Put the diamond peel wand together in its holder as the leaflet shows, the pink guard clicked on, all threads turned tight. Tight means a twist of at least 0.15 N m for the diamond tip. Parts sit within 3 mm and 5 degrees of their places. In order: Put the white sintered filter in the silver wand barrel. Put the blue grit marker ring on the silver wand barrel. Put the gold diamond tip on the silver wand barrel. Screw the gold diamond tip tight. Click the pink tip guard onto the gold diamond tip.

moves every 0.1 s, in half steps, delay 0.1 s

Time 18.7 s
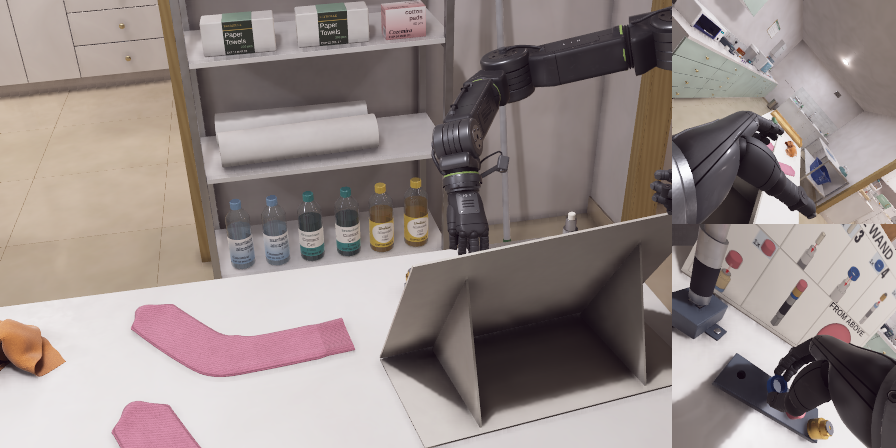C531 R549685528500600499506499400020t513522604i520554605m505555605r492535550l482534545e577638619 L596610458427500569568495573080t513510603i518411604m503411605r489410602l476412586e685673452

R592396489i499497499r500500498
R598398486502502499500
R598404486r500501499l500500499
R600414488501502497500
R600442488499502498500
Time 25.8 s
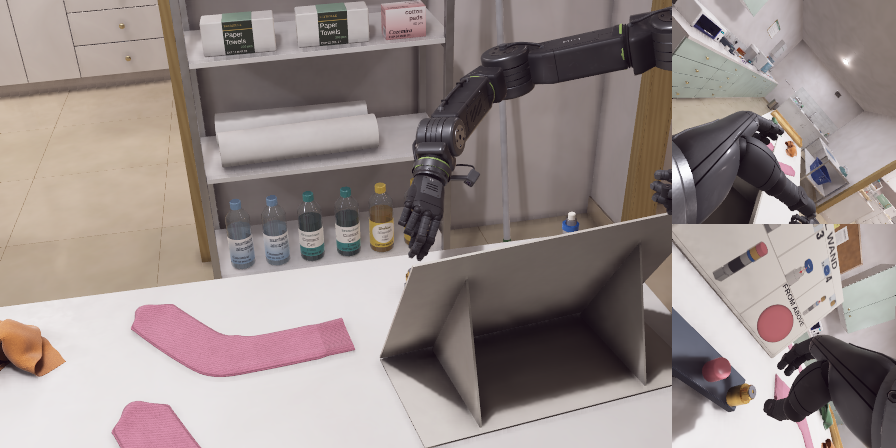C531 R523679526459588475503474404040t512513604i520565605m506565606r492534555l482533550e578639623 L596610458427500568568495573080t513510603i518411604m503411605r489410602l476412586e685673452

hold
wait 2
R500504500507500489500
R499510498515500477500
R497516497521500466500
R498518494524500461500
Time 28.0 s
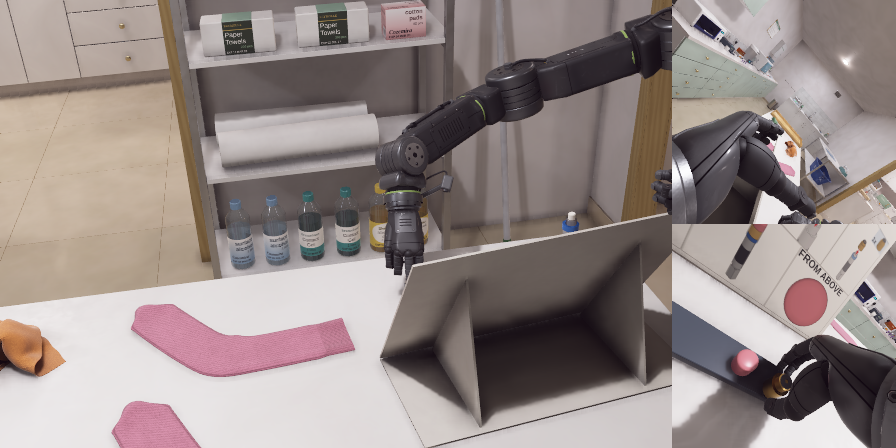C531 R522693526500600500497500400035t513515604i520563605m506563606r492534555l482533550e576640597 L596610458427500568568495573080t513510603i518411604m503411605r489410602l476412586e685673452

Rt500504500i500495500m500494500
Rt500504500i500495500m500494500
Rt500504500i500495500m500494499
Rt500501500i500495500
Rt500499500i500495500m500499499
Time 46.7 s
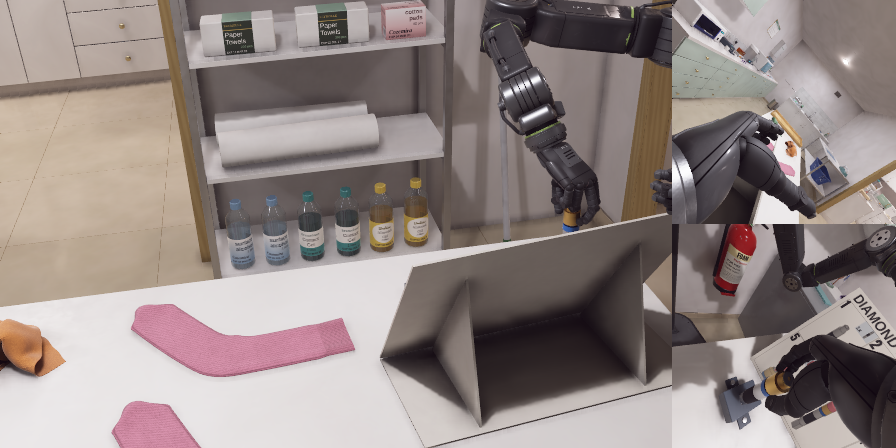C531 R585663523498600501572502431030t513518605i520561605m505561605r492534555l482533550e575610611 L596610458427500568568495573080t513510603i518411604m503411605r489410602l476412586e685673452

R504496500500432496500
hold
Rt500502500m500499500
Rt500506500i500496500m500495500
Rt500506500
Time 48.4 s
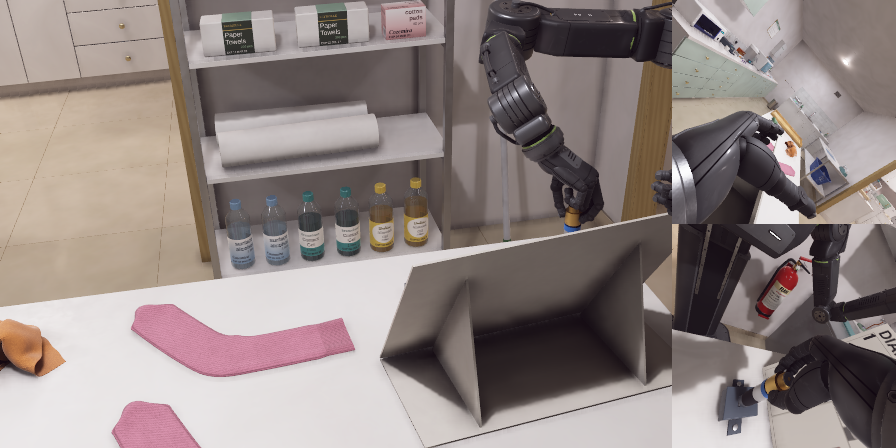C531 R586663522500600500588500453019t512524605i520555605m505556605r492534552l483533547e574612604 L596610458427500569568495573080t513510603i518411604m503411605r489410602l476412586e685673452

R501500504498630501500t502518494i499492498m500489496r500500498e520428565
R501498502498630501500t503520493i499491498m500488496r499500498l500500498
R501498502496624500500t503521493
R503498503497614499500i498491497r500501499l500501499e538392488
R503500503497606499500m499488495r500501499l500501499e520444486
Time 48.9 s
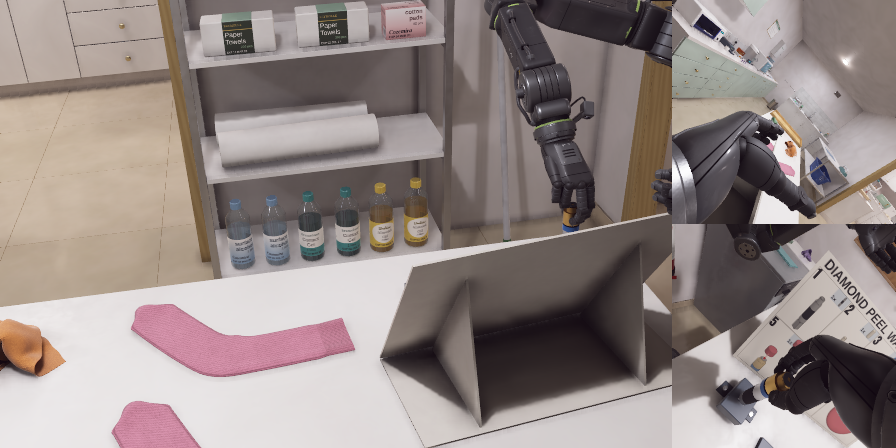C531 R585663523499600502527502404018t512524604i521555605m506556605r492534549l482533544e578596615 L596610458427500569568495573080t513510603i518411604m503411605r489410602l476412586e685673452

R503500503498610501500
R500498500498622501500t504522492r500501499l500501499
R498498501497630503500
R500498500497634503500e505484406
R500498500499632503500e524462384
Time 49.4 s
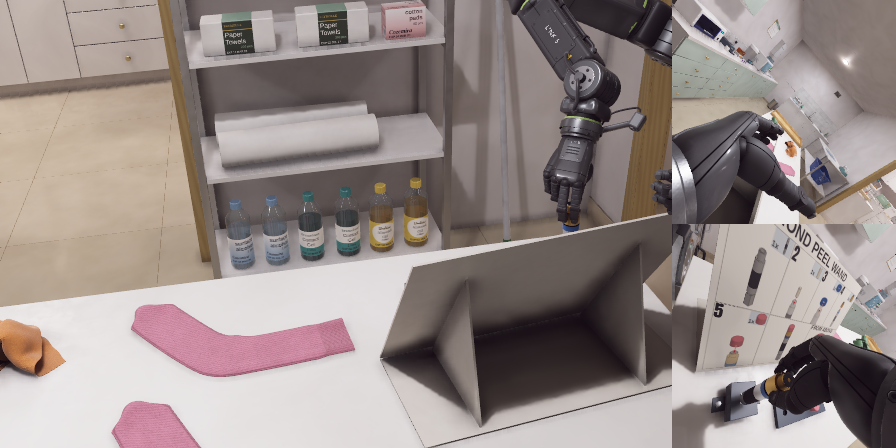C531 R586663523501600501441502419018t512524605i520554605m505555605r492535547l482535543e581589609 L596610458427500569568495573080t513510603i518411604m503411605r489410602l476412586e685673452

R501498502499634503500r499501499e549436366
R501500502501634504500e578420355
R501498504503634503500e595424355
R501498504503634503500e590450370
R501498504501630502500t503517494i499493498m500491496
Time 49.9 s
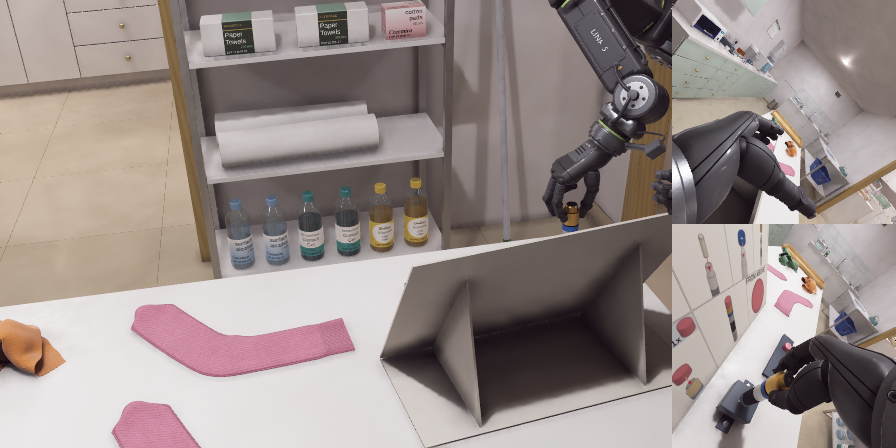C531 R586663523501600500401501489018t512524605i520554605m505555605r491536547l482535543e591577584 L596610458427500568568495573080t513510603i518411604m503411605r489410602l476412586e685673452

R501498504501596502500t501507499i499497500m500496499
R503498503500556500500t500499500i500501500m500501500
Rt500499500i500501500m500501500
Rt500499500i500502500m500502500
Rt501499500i500502500m500502500
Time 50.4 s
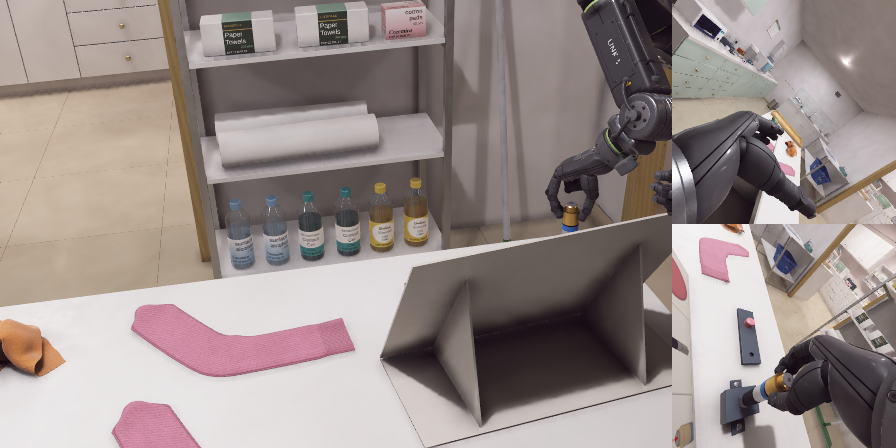C531 R585663523500600500418500557022t511522605i520556605m505557605r491536547l482535543e598576571 L596610458427500568568495573080t513510603i518411604m503411605r489410602l476412586e685673452

Rt501495500i500505500m500504500r500500501l500500501
Ri500505500m500503500r500499503l500499503
Rt500497500i500503500r501497504
Rr500499505l501498504
Rl500500503
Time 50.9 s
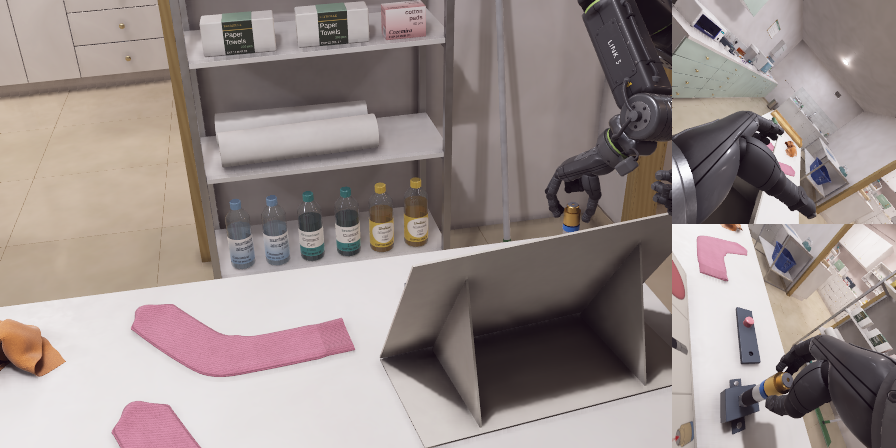C531 R586663523500600500418500557031t512517605i520561605m505561605r491534549l481534545e598576571 L596610458427500568568495573080t513510603i518411604m503411605r489410602l476412586e685673452

Rr500499503
Rt501501500r500500502l500500501
Rr500500502l500500501
hold
Rr500500501l501500501
Rr500500501
R499500503500480500500
R499500503500442500500l500499501e497484527
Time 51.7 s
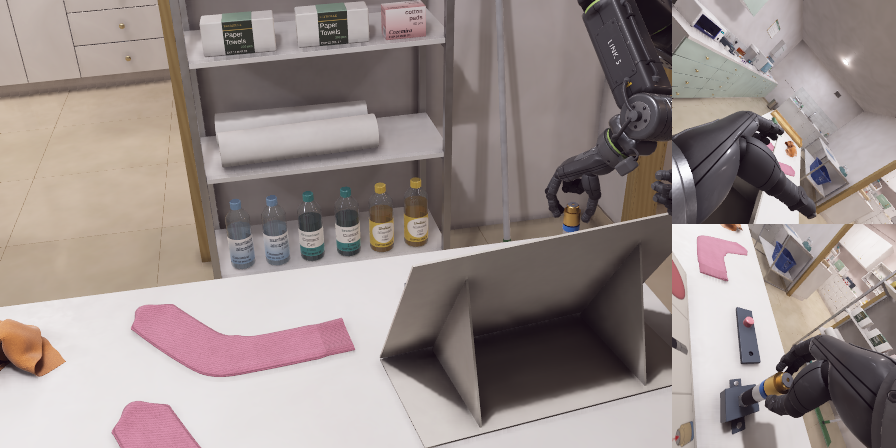C531 R586663523500600500418500557031t513518605i520561605m505561605r492534555l482534549e598576571 L596610458427500569568495573080t513510603i518411604m503411605r489410602l476412586e685673452

R500500504500404500500
R501498504500380500500
R503498503500370500500e442518606
R503498503500368500500e428538621
R503500501500368500500
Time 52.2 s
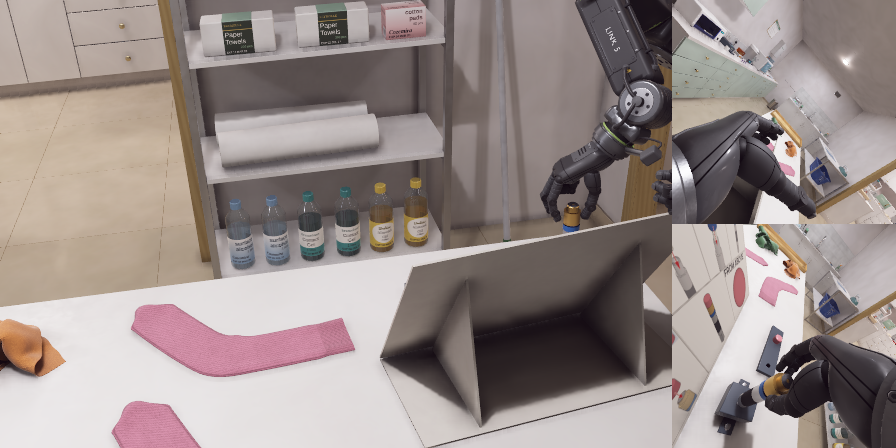C531 R585663523500600501400500499031t513518605i520561605m505561605r492534555l482533550e595573581 L597610458427500569568495573080t513510603i518411604m503411605r489410602l476412586e685673452

R501498502498368501500
R503498503497368499500
R503498503497368499500e468550608
R501500504499372498500e475548586
R499498503497380499500e477552564
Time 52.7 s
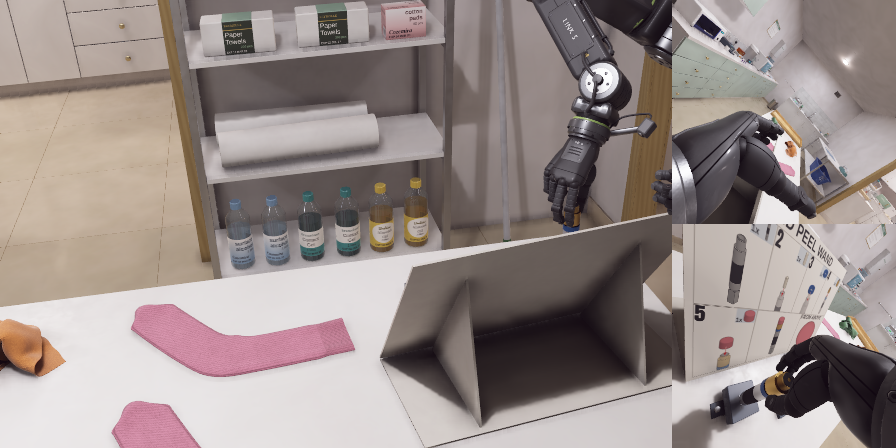C531 R586663523500600502441502419031t513518605i520561605m505561605r492534555l482533550e585581605 L596610458427500569568495573080t513510603i518411604m503411605r489410602l476412586e686673452

R497496499496386500500e467586553
R499496496495384498500e456622542
R500498500497378497500
R501498502499372496500
R503498503498368494500
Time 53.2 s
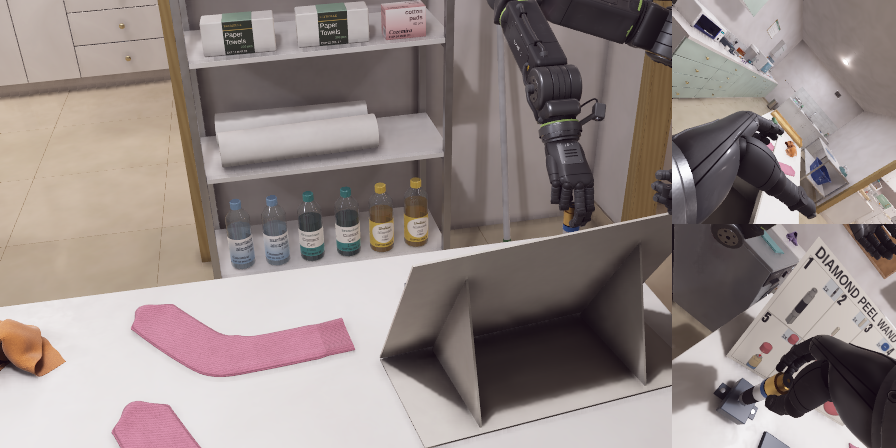C531 R586663523498600502521502402030t513518605i520561605m505561605r492534555l482533550e578599615 L596610458427500568568495573080t513510603i518411604m503411605r489410602l476412586e685673452

R504498500498366494500e482568425
R504498500498370494500e490540407
R504496500499404496500
R504496500499444496500
hold
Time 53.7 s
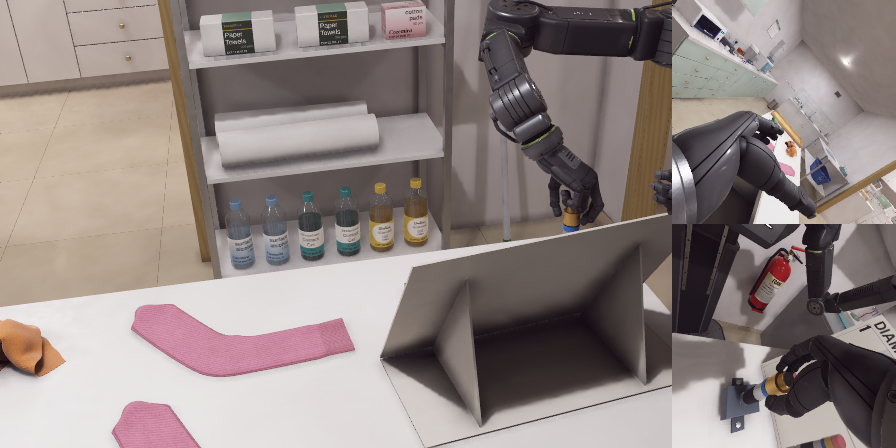C531 R586663523499600500589501455030t513518605i520561605m505561605r492534555l482533550e574612603 L596610458427500568568495573080t513510603i518411604m503411605r489410602l476412586e685673452

Rt500504500i500498500m500497500
Rt500506500i500496500m500495500
Rt500506500m500495500
Rt500506499i500496500m500494499
Rt500500499i500496500m500499499
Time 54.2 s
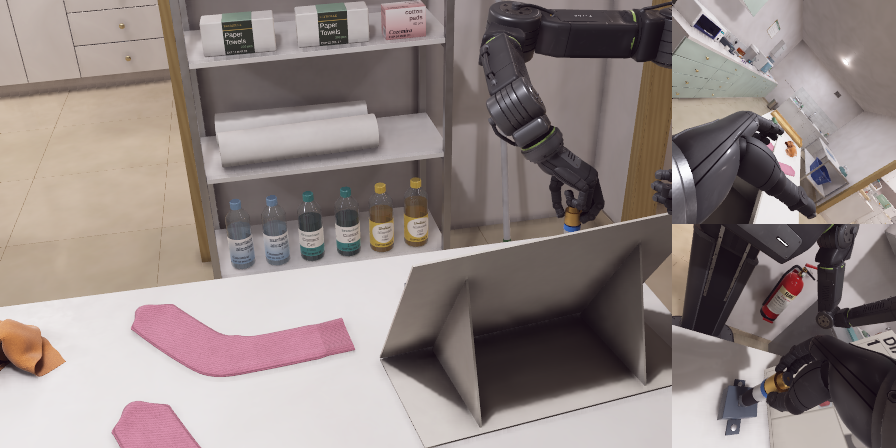C531 R586663523500600500593500464022t513522605i520558605m505557606r492534555l482533550e574613601 L596610458427500568568495573080t513510603i518411604m503411605r489410602l476412586e685673452

Ri500495500
Rt500509498i499498500m500496499
Rt501518496i499496499m500493498r500500498l501500498
R501500504500506500500t501518495i499496498m500493498
R501500502501538502500i499494497m500492497r500500497
R501500502501578502500i499493498m500491497l501500498e503478559
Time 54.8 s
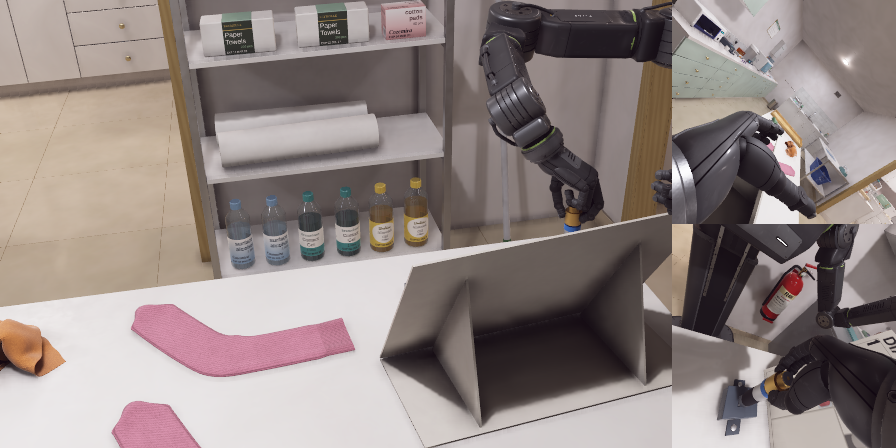C531 R586663523500600500593500464019t513524604i520557606m505556605r492534554l482533549e574613601 L596610458427500568568495573080t513510603i518411604m503411605r489410602l476412586e685673452

R501500502501612502500r500500498
R501498504498626501500t503517494i499492498m500490496r500500498l500500498e515440580
R501498504497630499500t503520494i499491498m499489496r500500498l500500498
R501498502496628500500t503521493r500500498
R501498502496620500500r500500498l500501498
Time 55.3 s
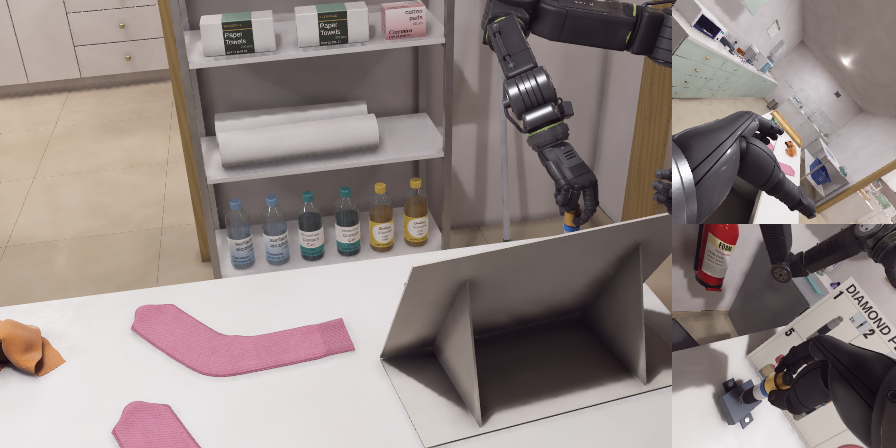C531 R586663523499600502548502412019t513524604i520556605m506555605r492533551l482533546e576604614 L596610458427500569568495573080t513510603i518411604m503411605r489410602l476412586e685673452

R503500503497612499500i498490497r500501498e535404485
R505500502499608498500e514456482
R503500501498614501500
R500498500497624503500
R498498501497630503500r500501499l500501499e499494423
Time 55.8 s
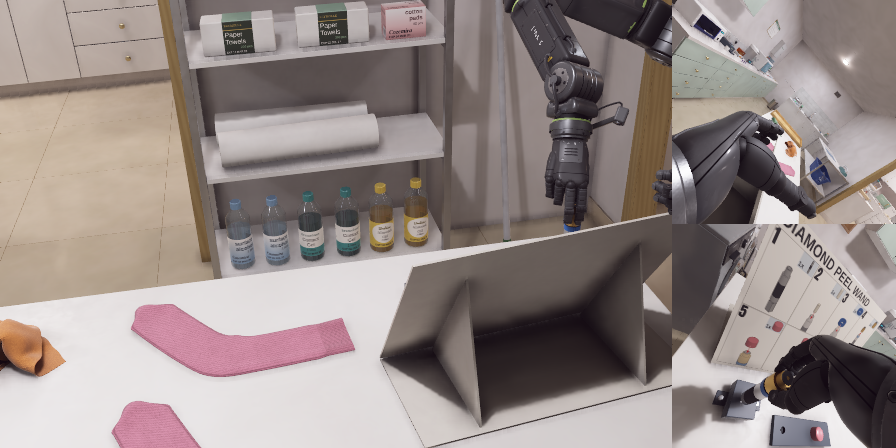C531 R586663523501600502469503405018t513525604i520556605m504555605r492534549l482534544e581589613 L596610458427500569568495573080t513510603i518411604m503411605r489410602l476412586e685673452

R500498500497634503500e512476397
R502498499499634503500e535448373
R500498500501634504500e560430360
R501500502501632504500r499501499e578424357
R501498502501634504500e596430359
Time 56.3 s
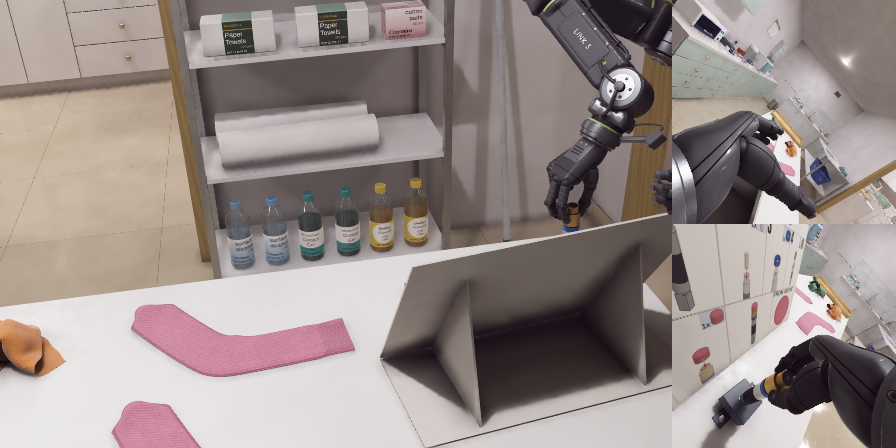C531 R586663523502600500405502468018t513525604i520556605m504555605r492535548l482535543e585583594 L596610458427500568568495573080t513510603i518411604m503411605r489410602l476412586e685673452

R500498504501634504500e582460377
R499498503501622504500t502514496i499494498m500493497
R501498502501584502500t500503500i500498500m500498500
Rt500499500i500501500m500501500
Rt500499500i500502500m500501500
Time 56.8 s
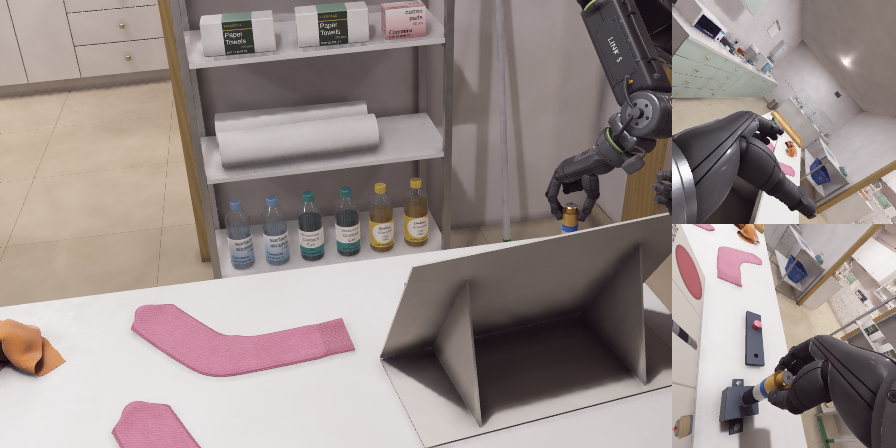C531 R585663523500600500414500551019t512524605i520556605m504555605r491536547l482535543e598575572 L596610458427500568568495573080t513510603i518411604m503411605r489410602l476412586e685673452

Rt501499500i500503500m500502500
Rt501498500i500503500m500502500
Rt500496500i500503500m500504500
Ri500501500r500499501l500500501
Rr500500501
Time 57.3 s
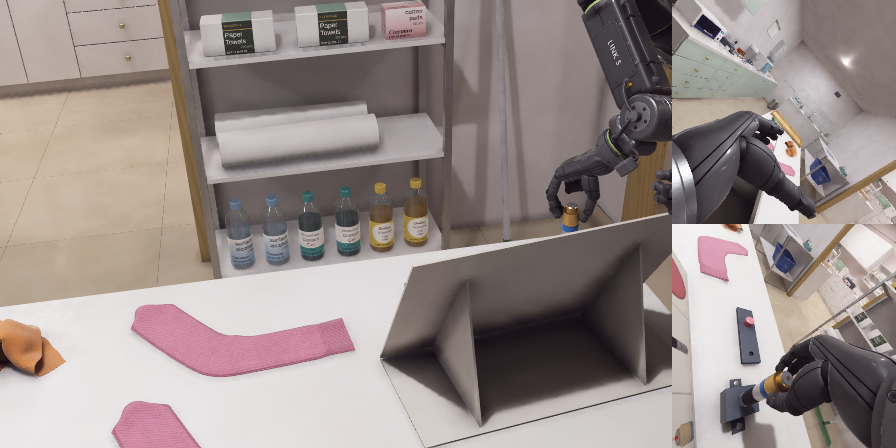C531 R586663523500600500417500557026t513520605i520560605m504558605r491536547l482535543e598576571 L596610458427500568568495573080t513510603i518411604m503411605r489410602l476412586e685673452

Rm501501500r501498503l500500503
Rr500499505
Ri500501500r500499503l501498504
Rr500500502
Rr500500502l500500502
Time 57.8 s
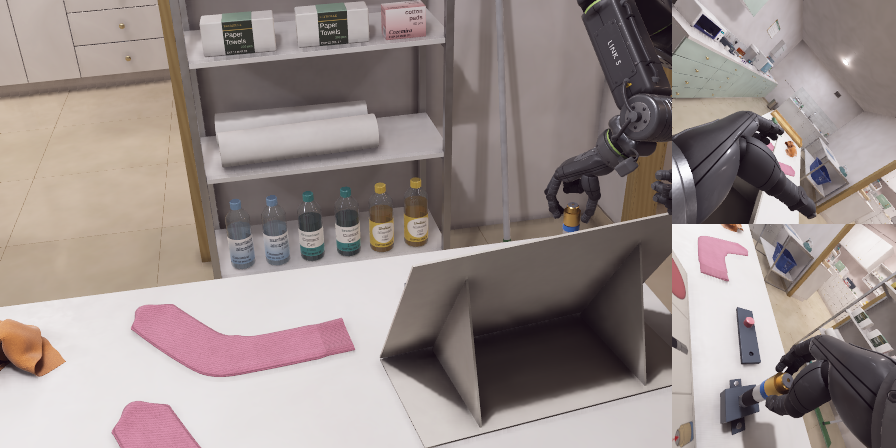C531 R586663523500600500417500556030t512518605i520560605m505561605r492534551l482535546e598576571 L596610458427500568568495573080t513510603i518411604m503411605r489410602l476412586e685673452

Rl500500501
Rr500500502l500500502
Rr500500502l500500501
R501500504500472500500l500500501
R500500504500430500500e496482534
R501500504500394500500
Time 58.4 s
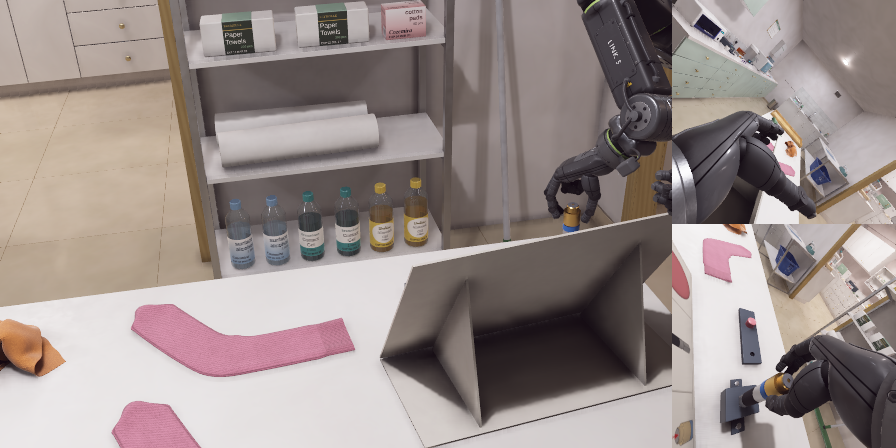C531 R585663523500600500414500551030t512518605i520561605m505561605r492534555l482533550e598576571 L596610458427500569568495573080t513510603i518411604m503411605r489410602l476412586e685673452

R501498504500376500500e467490583
R503498503500370500500e435526610
R503498501500368500500
R501500502500368500500
R501498502498368501500
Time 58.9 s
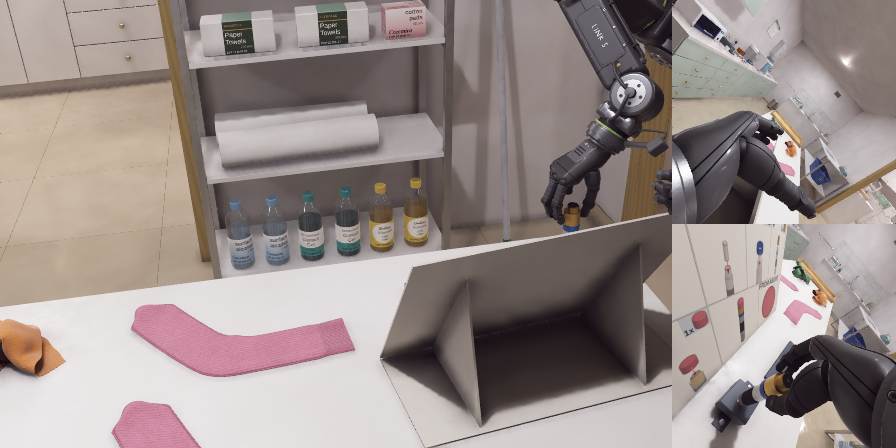C531 R585664523500600501406501466030t512518605i520561605m505561605r492534555l482533550e590576588 L596610458427500569568495573080t513510603i518411604m503411605r489410602l476412586e685673452

R503498503497368499500e468538613
R503498503499368498500e467554605
R501498504499374498500
R498498501497384499500e475556559
R497496499495390498500e463594550
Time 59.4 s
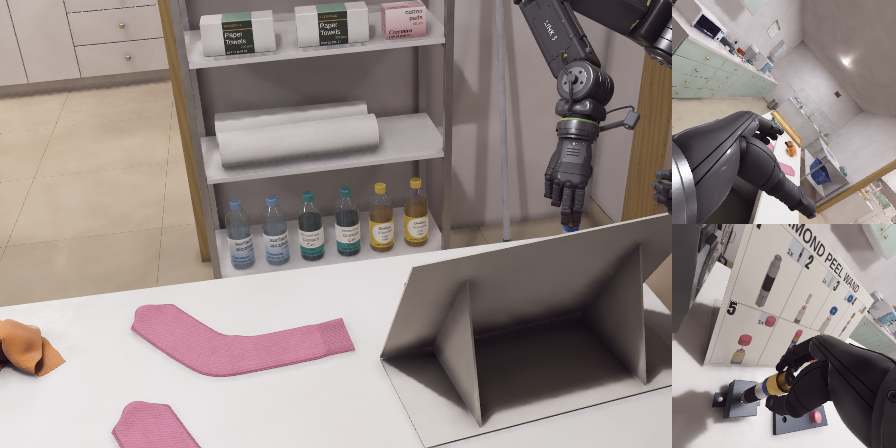C531 R586664523500600503462503408030t512518605i520561605m505561605r492534555l482533550e583584609 L596610458427500569568495573080t513510603i518411604m503411605r489410602l476412586e685673452

R499496498495386498500
R501498502497378497500
R501500502497370497500
R503498501498368494500
R504498500498366494500e484564425
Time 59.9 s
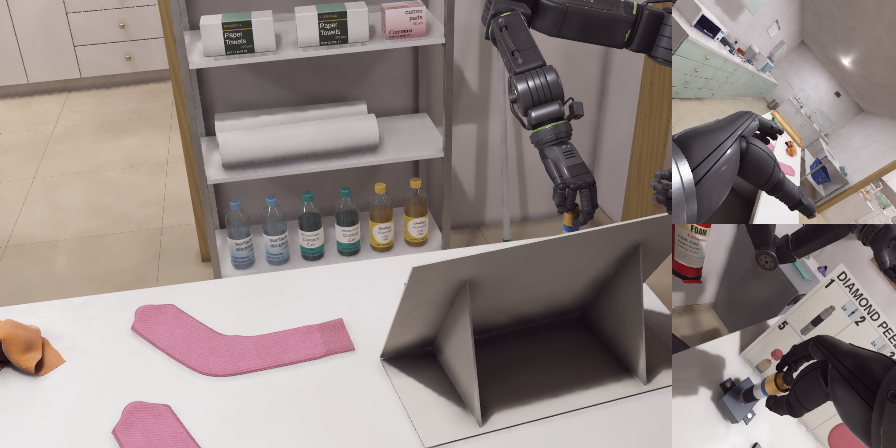C531 R585664523498600502550502414030t512518605i520561605m505561605r492534555l482533550e576604615 L596610458427500568568495573080t513510603i518411604m503411605r489410602l476412586e685673452

R504498500498376494500
R504496500499412496500
hold
R503498503502482499500
Rt500505500i499497500m500497500
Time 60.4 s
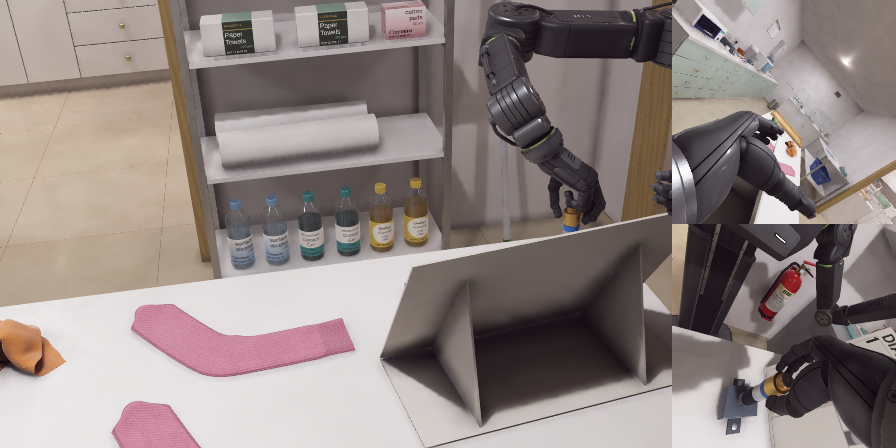C531 R586663523500600500593500463030t512518605i520561605m505561605r492534555l482533550e574614602 L596610458427500568568495573080t513510603i518411604m503411605r489410602l476412586e685673452

Rt500506500i499495500m500495500
Rt500506500m500495500
Rt500506500i500495500m500495500
Rt500500499i500495500m500499500
Rt501507498i500498499m500497499
Rt502516495i499495498m500494497r500500498l501500498
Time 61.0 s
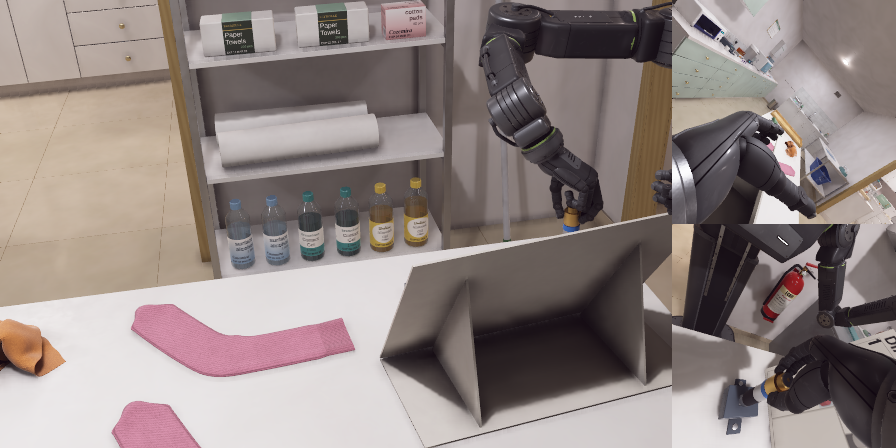C531 R586663523500600501593500464021t512522605i520555606m505556606r492534555l482533550e574614601 L596610458427500568568495573080t513510603i518411604m503411605r489410602l476412586e685673452

Rt502521494i499494498m500492497
R503498501500510500500t502516495m500493497r500500497e501492508
R503498501500546500500l501500498e502484538
R501500502500586500500r500500498
R500500504498616501500i499492498r500500498l500500498e509458580
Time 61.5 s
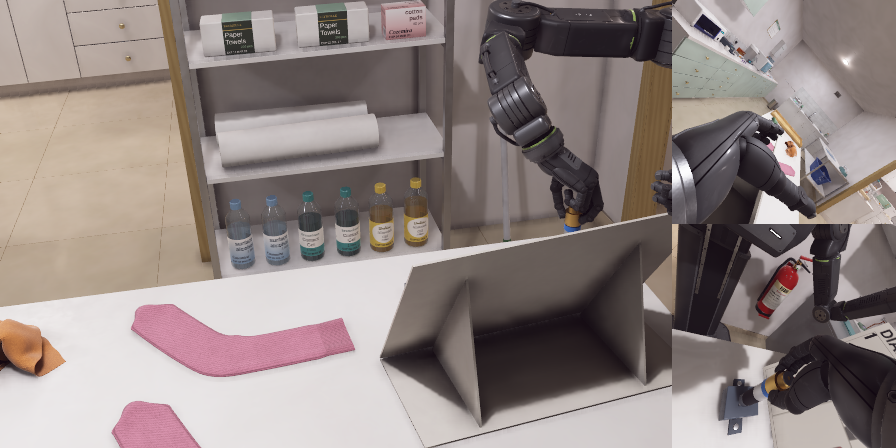C531 R586664523500600501588501452019t513525604i520556605m505556605r492534552l483533547e574612602 L596610458427500569568495573080t513510603i518411604m503411605r489410602l476412586e685673452

R500498504498628501500t502517495m499491497r500500498l500500498
R501498502498630501500t502519493i499491497m499490496r500500498
R503498501497628499500t502520493i498490497r500500498l500500498e536386523
R503498501496618500500r500501498e543376494
R503498503497610499500l500501498e531416486
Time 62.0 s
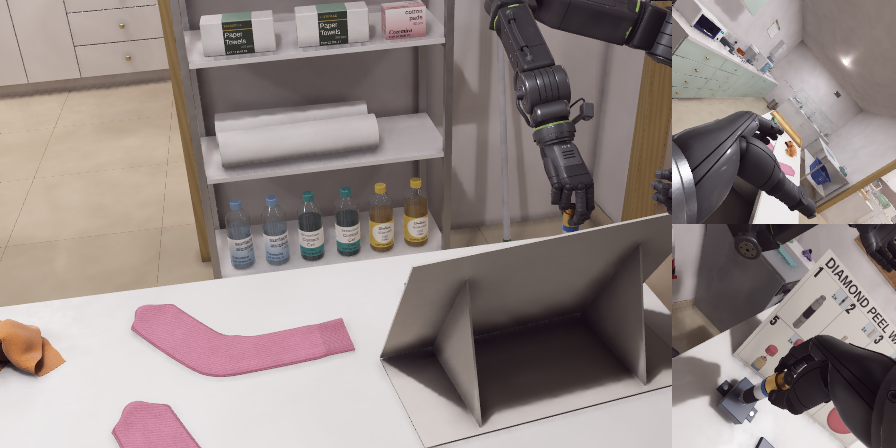C531 R585664523499600502518502402018t512525604i520555605m505555605r492534549l482533544e578599615 L596610458427500569568495573080t513510603i518411604m503411605r489410602l476412586e685673452

R503498503498608501500r500501499e511470483
R501498502498616501500
R498498501497626503500
R498498501497632503500r500501499l500501500e499492419
R500498500497634503500e513474394
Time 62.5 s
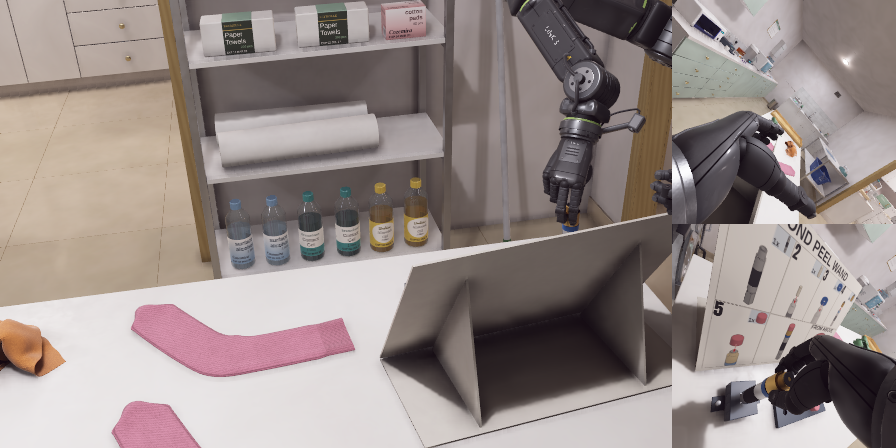C531 R585664523501600502442502419018t512525604i520556605m504555605r492535548l482534543e581589610 L596610458427500569568495573080t513510603i518411604m503411605r489410602l476412586e685673452

R502498499499634503500e539444372
R503498501501634502500e563428361
R501498504501634504500e583424357
R501498504501634504500e595434361
R501498504501634504500
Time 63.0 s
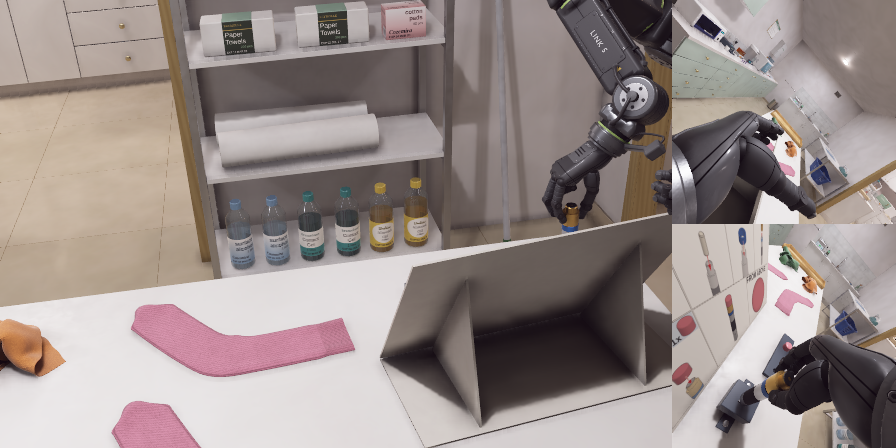C531 R585664523501600500400501499018t512525604i520556605m504555605r492535547l482535543e589579587 L596610458427500568568495573080t513510603i518411604m503411605r489410602l476412586e685673452

R501498504501616502500t501511497i499495499m500495498
R503498503503576501500t500501500i500499500m500499500
Rt500499500i500501500m500501500
R503498503502512499500t500499500i500501500m500501500
Rt501499500i500502500m500502500
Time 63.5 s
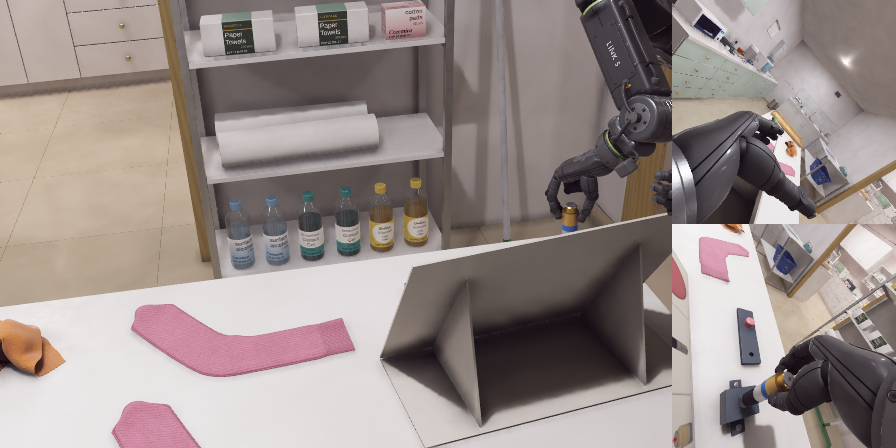C531 R585664523500600500417500556021t511523605i520556605m504556605r492535547l482535543e598576571 L596610458427500568568495573080t513510603i518411604m503411605r489410602l476412586e685673452

Rt501498500i500503500m500503500
Rt501496500i500504500m500503500
Rt500497500i500502500
Ri500499500
Rt500499500i500499500r500500501l500500501
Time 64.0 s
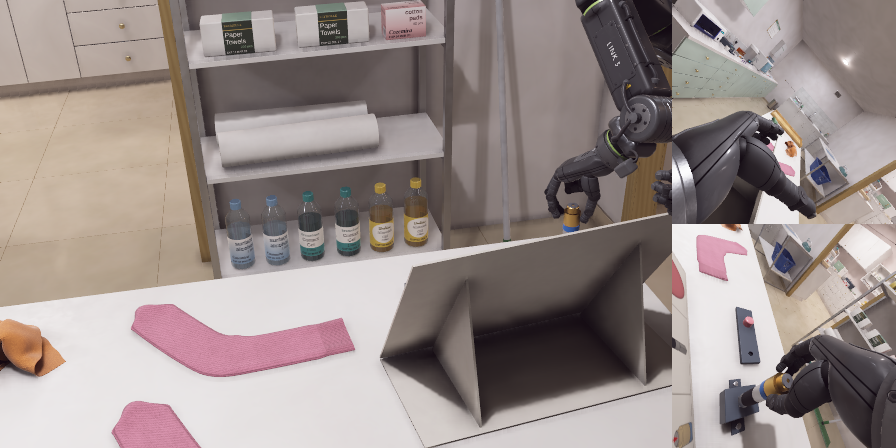C531 R585664523500600501418500557029t512519605i520560605m504560605r492535547l482535543e598576570 L596610458427500568568495573080t513510603i518411604m503411605r489410602l476412586e685673452

Rr500500503l500498502
Ri500501500m501500500r500499503l500499502
Rr500499505l501499504
Rm501501500l500500503
Rr500499504
Rl500500501
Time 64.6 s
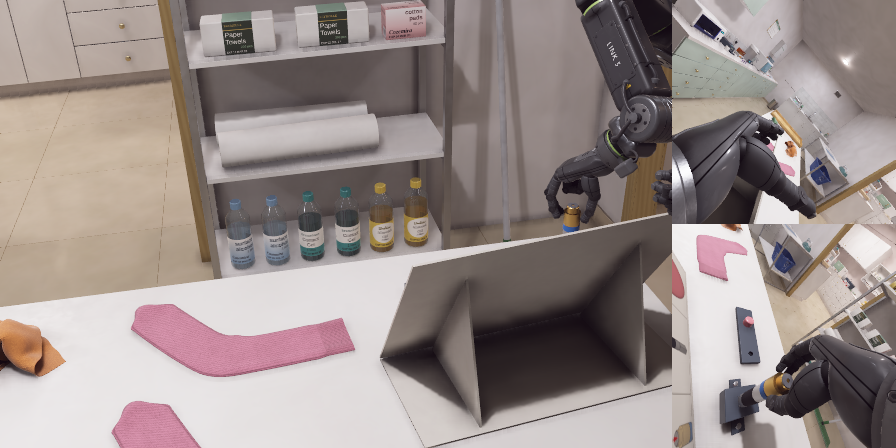C531 R585664523500600501418500557030t512518605i520561605m505561605r492534553l482534547e598576570 L596610458427500568568495573080t513510603i518411604m503411605r489410602l476412586e685673452

R501500504500496500500r500500502l501499503
R501500502498462501500e502486516
R501500502498422501500l500500501
R501498502498388501500
R503498503500374500500e461496590
R503498503500370500500e436528614
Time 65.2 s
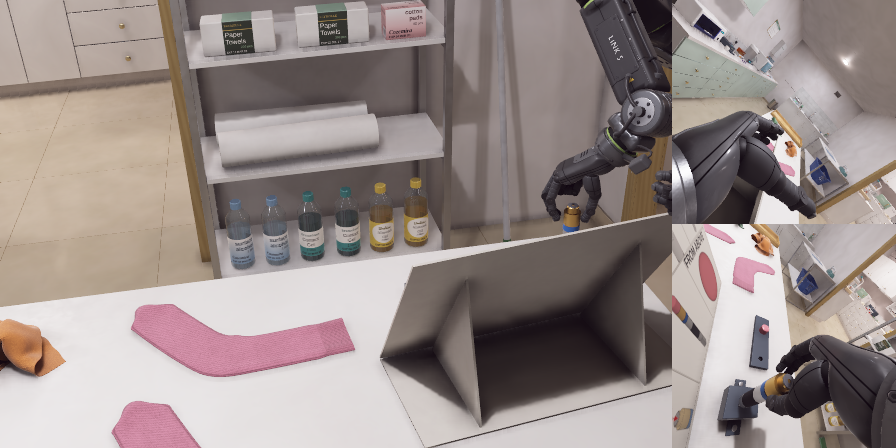C531 R585664523500600500404500527030t512518605i520561605m506561605r492534555l482533550e597574575 L596610458427500569568495573080t513510603i518411604m503411605r489410602l476412586e685673452

R503498501500368500500l500500501
R501498502500368500500
R501498502498368501500
R503498503498368501500e465542612
R504500505499368498500e470548597
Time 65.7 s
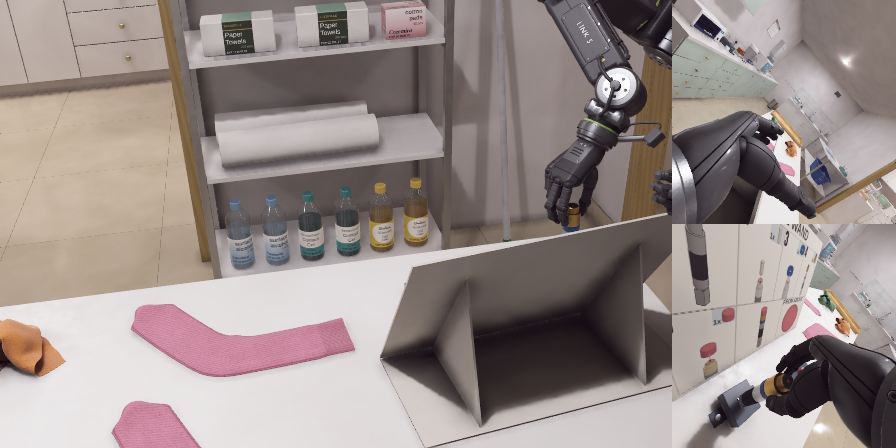C531 R585664522500600501421501439030t512518605i520561605m506561605r492534555l482533550e587579598 L596610458427500569568495573080t513510603i518411604m503411605r489410602l476412586e685673452

R501500504499376498500
R498498501497388499500e478550553
R497496497496394500500e463594548
R499496498496390500500
R499498503497380497500
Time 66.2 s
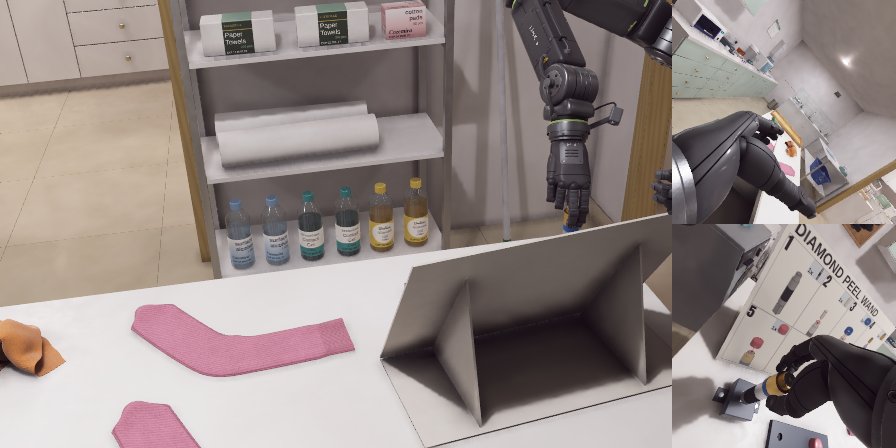C531 R586664523499600502487502401030t512518605i520561605m506561605r492534555l482533550e581588613 L596610458427500569568495573080t513510603i518411604m503411605r489410602l476412586e685673452

R501498504499370496500
R503498503498366494500
R504498500499366496500e484562418
R506498500499378496500
R506496500499416496500e498514432
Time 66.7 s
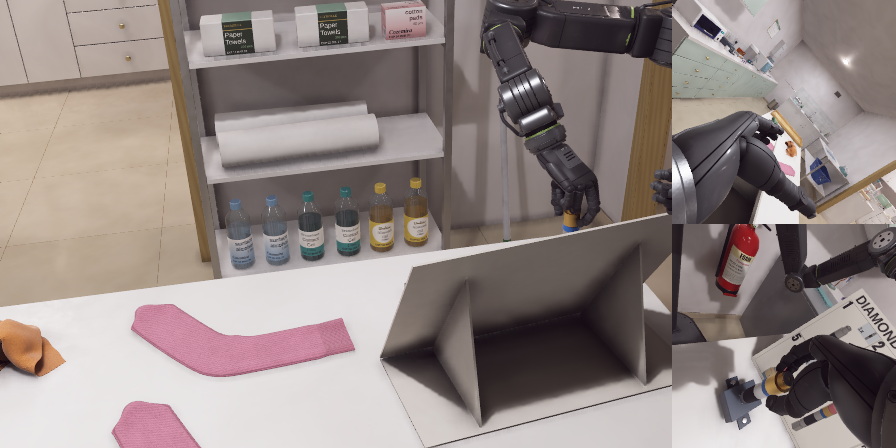C531 R585664523498600500574502432030t512518605i520561605m506561605r492534555l482533550e574611609 L596610458427500568568495573080t513510603i518411604m503411605r489410602l476412586e685673452

hold
R503498503
Rt500504500i500496500m500496500
Rt500505500i500495500m500495500
Rt500505500i500495500m500495500
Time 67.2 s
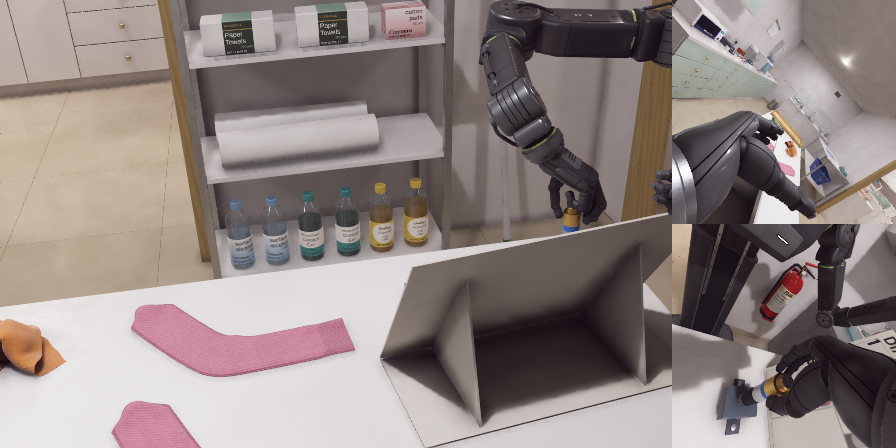C531 R586664523500600499593500464029t512519605i520560605m506560605r492534555l482533550e574613601 L596610458427500568568495573080t513510603i518411604m503411605r489410602l476412586e685673452

Rt500505500i500495500m500495500
Rt501500500i500495500m500495500
Rt501508498i500496499m500497499l500500499
Rt502520493i499492497m499493496r500500498l500500498
R501500502t503531487i498489495m499489494l501500498
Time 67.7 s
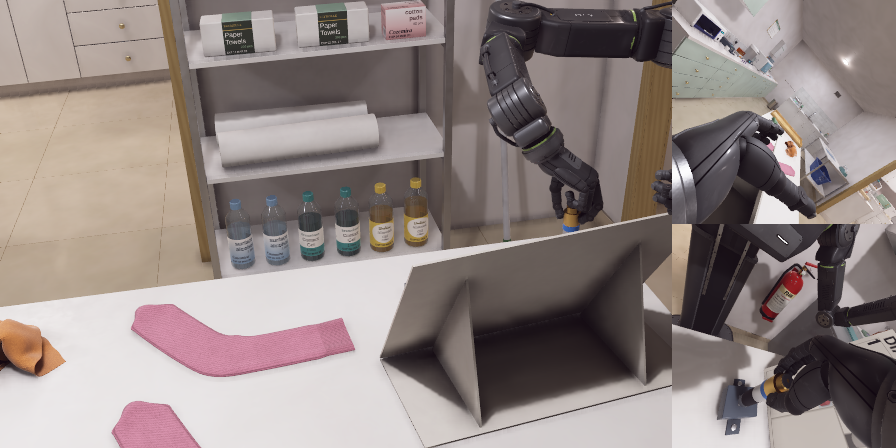C531 R586664523500600499593500463021t513521605i520554606m506555606r492534555l482533550e574613601 L596610458427500568568495573080t513510603i518411604m503411605r489410602l476412586e685673452

R501500502500512500500i498487495m499488494r500500497l501500498
R501498502500550500500i498485495m500486494l501500498
R501498502501588502500t503527489r499500498e505472562
R500498504500616500500i497485495r499500498l500500498
R500498504498628501500t505528488r500500498l500500498e518432570
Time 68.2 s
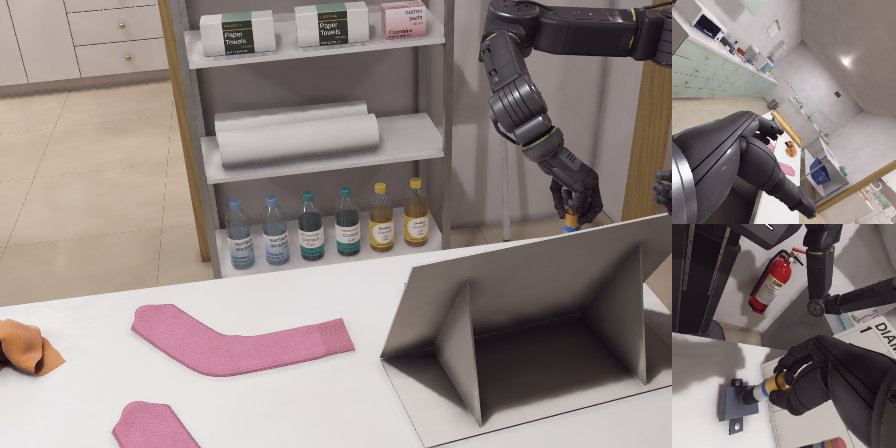C531 R586664522500600500587500451017t512525604i521554605m505555605r492534552l483533547e574611606 L596610458427500569568495573080t513510603i518411604m503411605r489410602l476412586e685673452

R501500504497628499500
R503498501496624500500i497487495r500500498l500500498e537382518
R503498501496612500500
R503500503497602499500e535408478
R504500505499600498500t507528488i497486495r500501498l500501499e513468482
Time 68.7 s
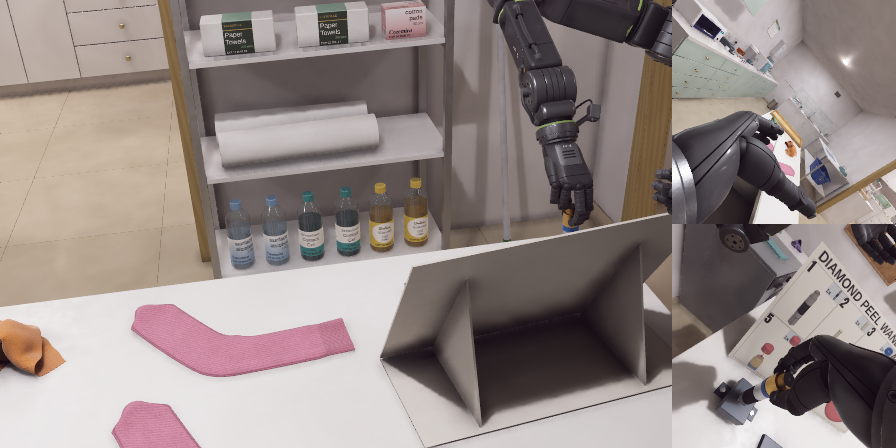C531 R585664523499600501510501401017t511525604i521554605m506555605r492534549l482533544e580593614 L596610458427500569568495573080t513510603i518411604m503411605r489410602l476412586e685673452

R503500503497610499500
R500498500498622501500
R498498501497630503500
R500498500499632503500e510480398
R502498499499634503500e535450373
